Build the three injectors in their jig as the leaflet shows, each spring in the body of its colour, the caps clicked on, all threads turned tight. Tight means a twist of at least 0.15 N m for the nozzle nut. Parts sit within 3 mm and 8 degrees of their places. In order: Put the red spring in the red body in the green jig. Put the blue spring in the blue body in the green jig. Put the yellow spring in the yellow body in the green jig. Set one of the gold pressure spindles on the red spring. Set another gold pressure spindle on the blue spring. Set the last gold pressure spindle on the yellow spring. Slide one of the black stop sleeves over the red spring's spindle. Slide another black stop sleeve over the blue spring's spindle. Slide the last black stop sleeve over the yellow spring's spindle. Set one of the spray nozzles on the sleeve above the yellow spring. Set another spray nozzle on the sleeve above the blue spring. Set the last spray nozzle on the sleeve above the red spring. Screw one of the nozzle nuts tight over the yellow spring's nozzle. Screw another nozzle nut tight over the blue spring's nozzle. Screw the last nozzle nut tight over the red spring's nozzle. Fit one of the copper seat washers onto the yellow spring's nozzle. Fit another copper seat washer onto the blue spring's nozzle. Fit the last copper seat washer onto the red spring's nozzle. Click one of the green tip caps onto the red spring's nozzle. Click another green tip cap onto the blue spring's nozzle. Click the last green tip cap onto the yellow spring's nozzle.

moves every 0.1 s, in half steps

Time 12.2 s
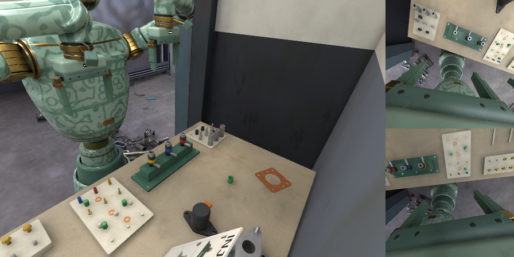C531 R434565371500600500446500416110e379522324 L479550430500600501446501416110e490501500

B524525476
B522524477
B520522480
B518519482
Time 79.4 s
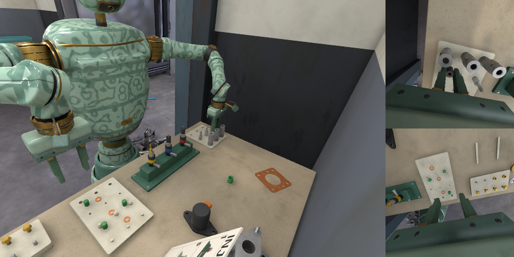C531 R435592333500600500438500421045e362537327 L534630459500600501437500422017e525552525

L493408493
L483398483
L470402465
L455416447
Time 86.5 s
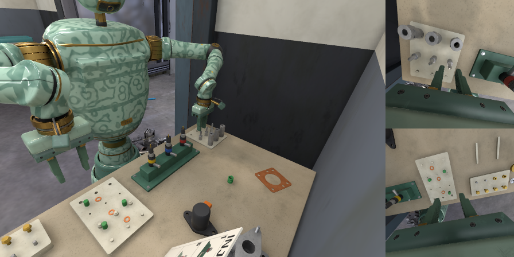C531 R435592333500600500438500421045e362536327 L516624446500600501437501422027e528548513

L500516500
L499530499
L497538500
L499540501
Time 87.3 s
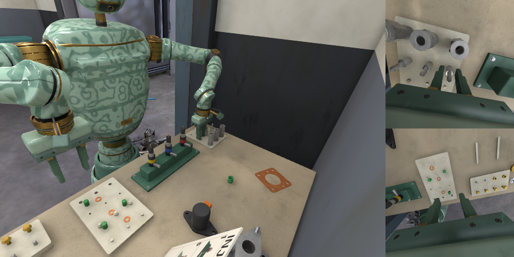C531 R435592333500600500438500421045e362536327 L516637446500600501437501422027e528555511

L499504501
hold
L500498500500498500473
hold
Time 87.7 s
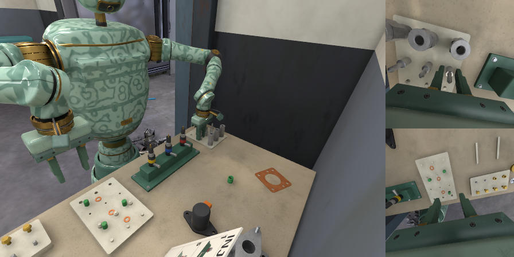C531 R435592333500600500438500421045e362536327 L516638446500600501437501422025e528556511

L500498500500500500500
hold
L500496500
L499478501
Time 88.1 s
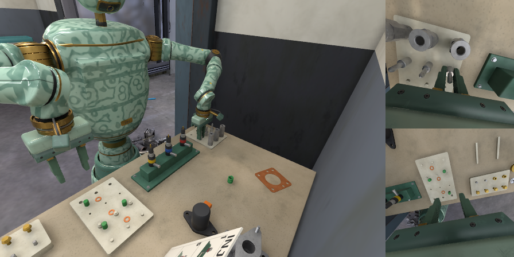C531 R435592333500600500438500421045e362536327 L516638446500600501437501422016e528555511

L497454500
L496426496
L492408488
L481400474
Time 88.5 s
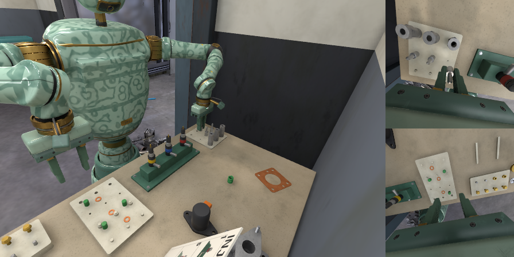C531 R435592333500600500438500421045e362536327 L515621444500600500437501422016e528548512

L470400460
L458410444
L449422432
L442438425
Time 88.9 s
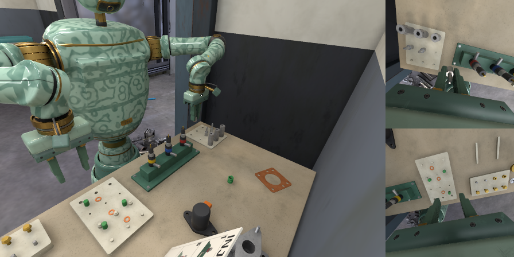C531 R435592333500600500438500421045e362536327 L506603432501600501438501422016e529537500

L438448418
L434460413
L433468412
L432478411
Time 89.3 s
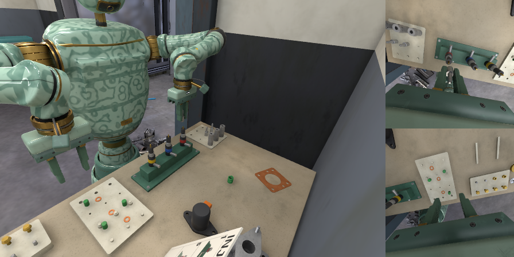C531 R435592333500600500438500421045e362536327 L495596416501600502438502422016e525529478

L430486409
L432494408
L433500409
L433510412
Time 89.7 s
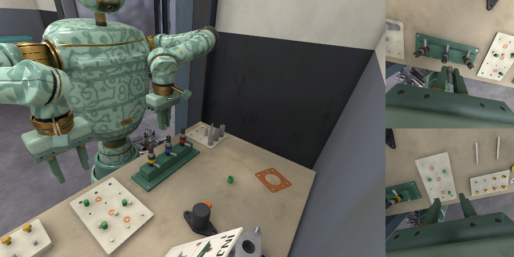C531 R435592333500600500438500421045e362536327 L479595394501600502438502422016e515527456

L438520418
L455526441
L475526465e478530468
L492516486
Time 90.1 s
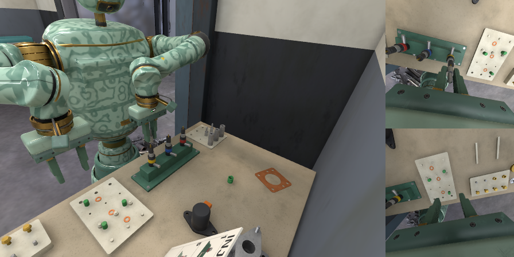C531 R435592333500600500438500421045e362536327 L471600382501600501438502422016e506531443

hold
hold
hold
L499502501
L499508501
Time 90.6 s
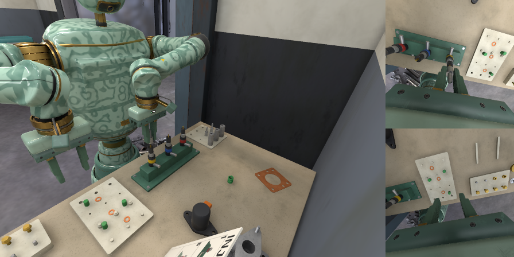C531 R435592333500600500438500421045e362537327 L471600382501600501438501422016e506532443

L499516501
L499520501
L500518500
L500512500
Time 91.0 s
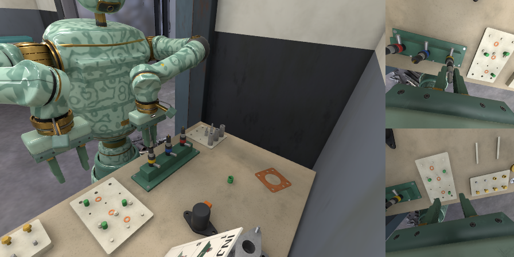C531 R435592333500600500438500421045e362537327 L470604382501600501437501422016e506535443

hold
hold
hold
L499500501500500500510
hold
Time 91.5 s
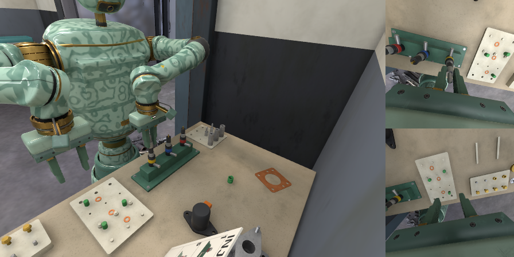C531 R435592333500600500438500421045e362537327 L470605382501600501438501422021e506535442

hold
hold
L501490501
L501474501
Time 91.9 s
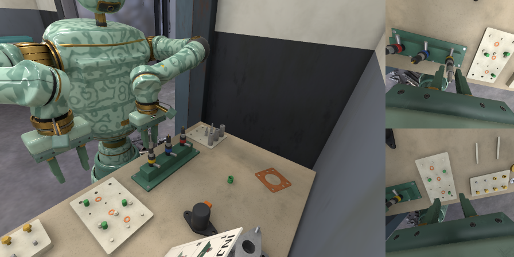C531 R435592333500600500438500421045e362537327 L471604382501600501437501422026e506535443

L500452500
L499432501
L505418509
L518410524
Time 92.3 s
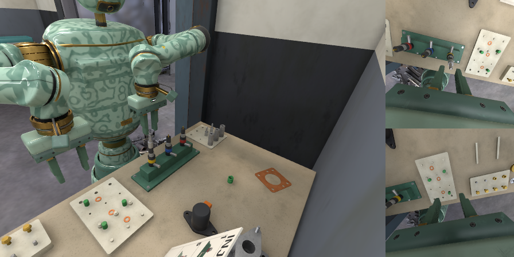C531 R435592333500600500438500421045e362537327 L471589383501600500438501422026e505526445

L534426548
L552460572
L563494584
L567518588
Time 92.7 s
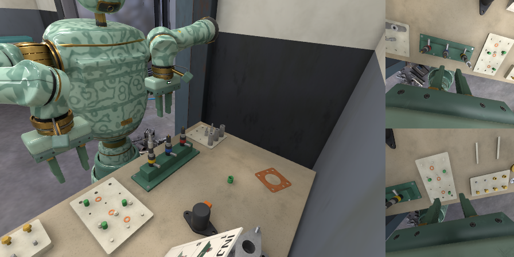C531 R435592333500600500438500421045e362537327 L481581396501600500438501422026e514519459

L564532588e557528589
L564542588
L564548585
L562550582
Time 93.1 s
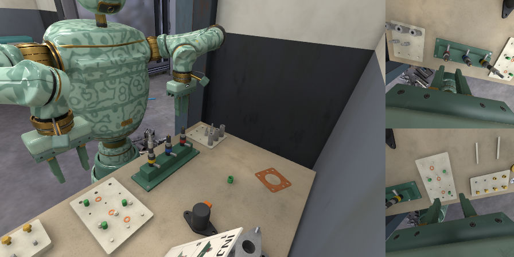C531 R435592333500600500438500421045e362537327 L496591416500600500438500422026e525526478

L559554582
L557556581
L556556579
L557558578
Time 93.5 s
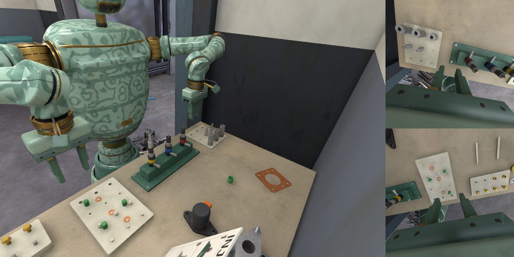C531 R435592333500600500438500421045e362537327 L507602433500600501437500422026e529535498

L556560576
L556564576
L553564573
L549564569
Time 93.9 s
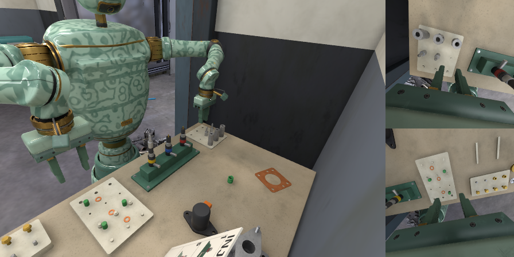C531 R435592333500600500438500421045e362537327 L518614447499600501437500422026e528544516

L542556556
L527542537
L514524520
L505510509
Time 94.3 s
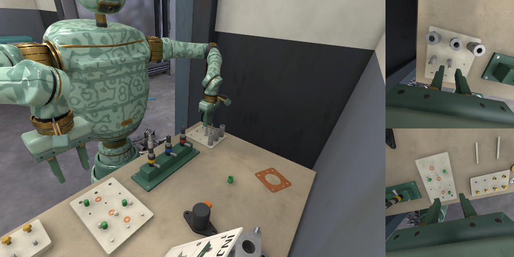C531 R435592333500600500438500421045e362537327 L524624456500600501437500422026e525549524

hold
hold
L499508499
L499518499
L497530500
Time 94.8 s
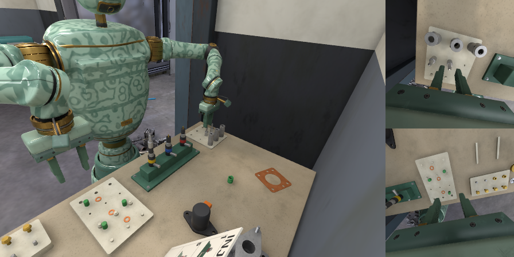C531 R435592333500600500438500421045e362537327 L524626456500600501437501422026e525550524

L499536501
L499540501
L500540500
L500534500
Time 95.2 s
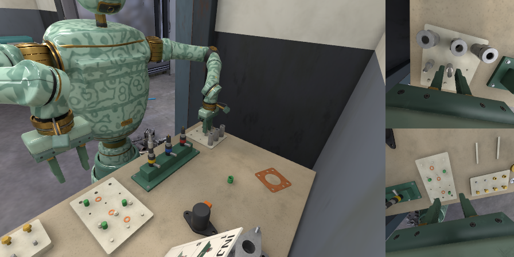C531 R435592333500600500438500421045e362537327 L524634456500600501437501422026e526554522

L500524500
L499512501
hold
hold
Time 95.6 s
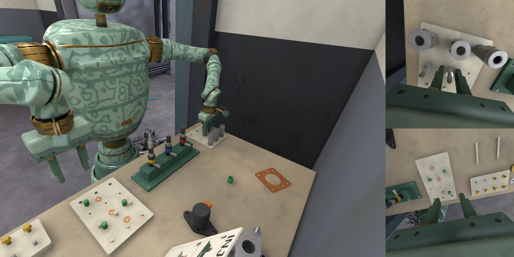C531 R435592333500600500438500421045e362537327 L524638456500600501437501422026e526556522

L500500500500500500474
hold
hold
L499498501
L499496501
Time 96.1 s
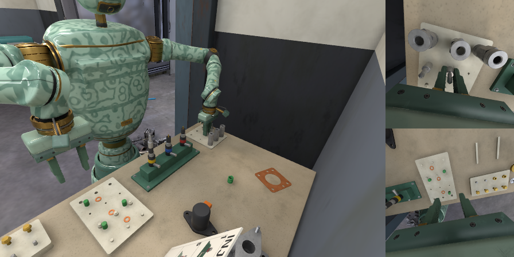C531 R435592333500600500438500421045e362537327 L524638456500600501437501422016e526556522

L500478500
L497454497
L488432484
L475418468
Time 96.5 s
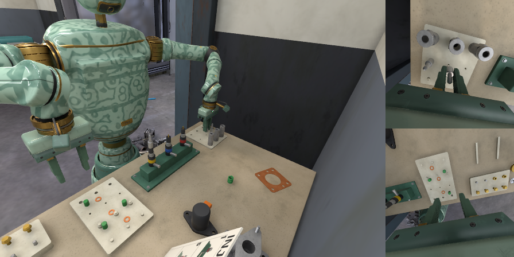C531 R435592333500600500438500421045e362537327 L524632455500600501437501422016e526552522

L464416451
L453420437
L445428428
L442432425
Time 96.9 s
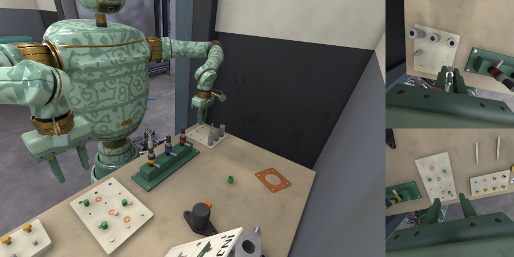C531 R435592333500600500438500421045e362537327 L516615444500600501437501422016e529544510

L441438421
L440444419
L438450418
L437454419
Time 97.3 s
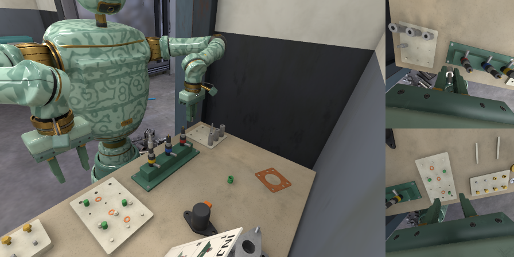C531 R435592333500600500438500421045e362537327 L504602427501600502438502422016e529535490

L434460416
L433468412
L436488415
L440506422
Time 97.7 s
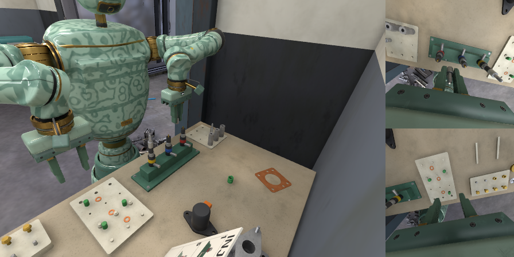C531 R435592333500600500438500421045e362537327 L490595409501600502438502422016e522529468

L460524447
L482532476
L494524494
L500508500
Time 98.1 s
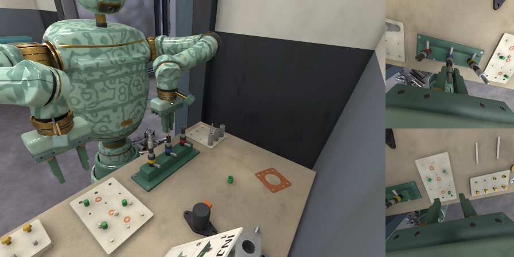C531 R435592333500600500438500421045e362537327 L483600399501600501438501422016e518532459

hold
hold
L501502501500502500500
L504508502
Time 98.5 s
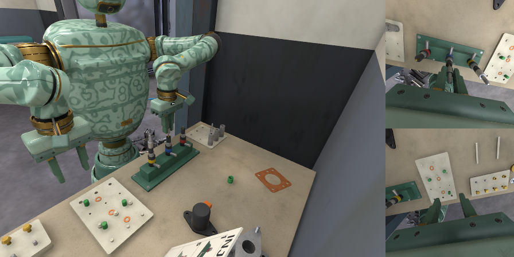C531 R435592333500600500438500421045e362537327 L483600399501600501437501422016e519532460

L504516502
L501520501
L499516501
L499512501
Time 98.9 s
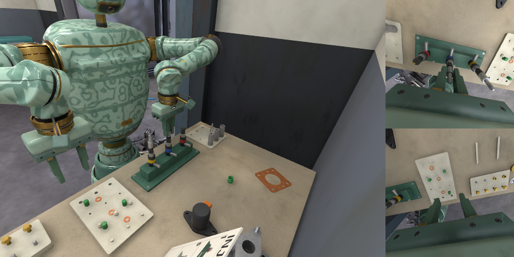C531 R435592333500600500438500421045e362537327 L484604399501600501437501423016e519535459

hold
hold
hold
L499500501500500500510
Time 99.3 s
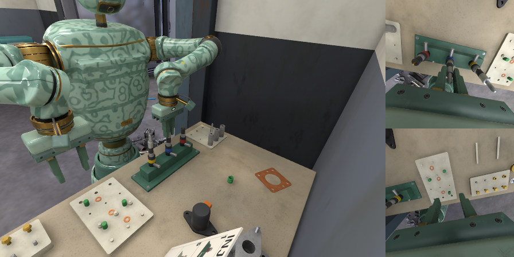C531 R435592333500600500438500421045e362537327 L484605399501600501437501423016e519535459

hold
hold
hold
L500490500
L500474500
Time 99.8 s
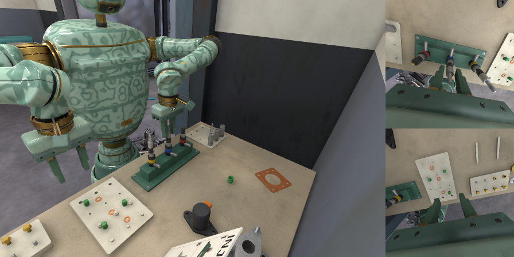C531 R435592333500600500438500421045e362537327 L484604399501600501437501423026e519535459

L500452500
L499432501e496464507
L505416509
L515412522
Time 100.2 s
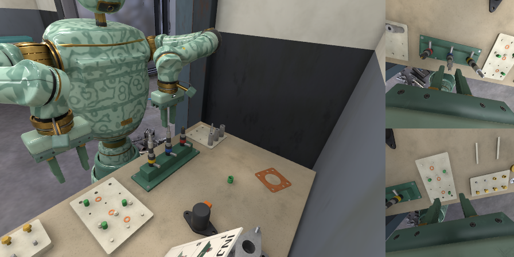C531 R435592333500600500438500421045e362536327 L484591400501600501437501422026e518527462

L529430542
L547460563
L557492578
L562516582501500499500
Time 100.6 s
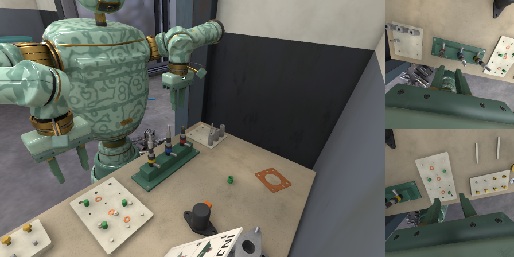C531 R435592333500600500438500421045e362536327 L491581409501600500437501422026e523521476

L560532581
L559542579
L556548576
L556550576e513554587
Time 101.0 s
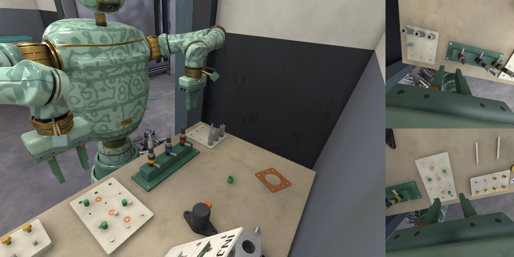C531 R435592333500600500438500421045e362536327 L505590428501600501437501423026e528528495

L555552572e506552582
L555556572
L551558571
L551558571
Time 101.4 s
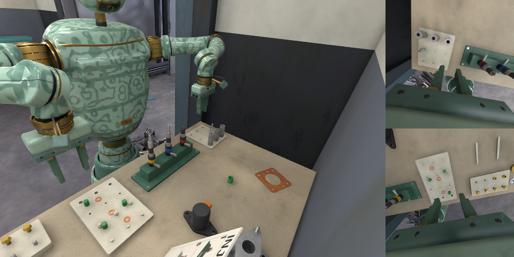C531 R435592333500600500438500421045e362536327 L516602443500600501437501423026e528539513

L552560569
L551562568
L548564565
L544562561
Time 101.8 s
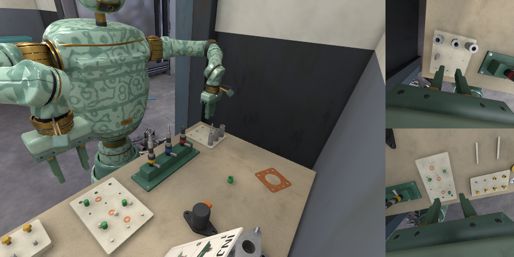C531 R435592333500600500438500421045e362536327 L525613456500600501437501423026e524546528

L536554549
L523540533
L512522516
L506508506
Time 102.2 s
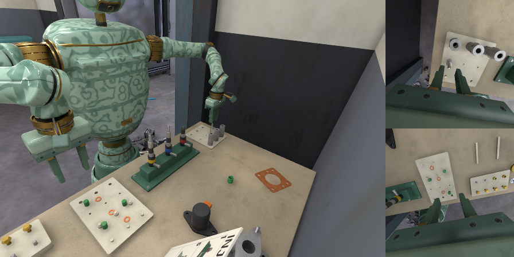C531 R435592333500600500438500421045e362536327 L532624465500600501436501423026e521550533

hold
hold
hold
L494508500499498501500
L493518501
